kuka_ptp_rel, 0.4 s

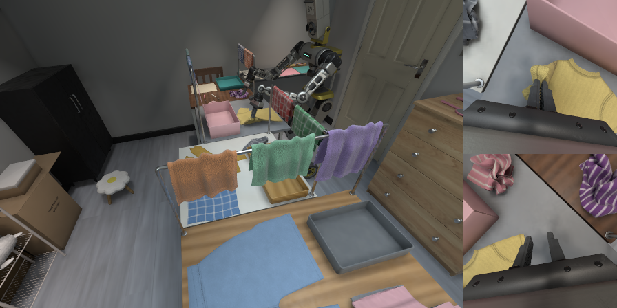R joints 43 11 -33 82 10 -102 57, 567 -174 902, 34 -21 -91, -52 -85 0, 30. L joints 43 11 -29 73 14 -91 37, 592 190 862, 34 12 -93, 27 -96 -3, 4. Torso joints 443. Base. Camera 975 1458 1583, -12 -76 -64, -98 20 -6

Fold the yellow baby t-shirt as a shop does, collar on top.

L: PTP_REL {A1 0.06, A2 -0.09, A3 -3.35, A4 3.70, A5 0.96, A6 0.85, A7 -6.84}
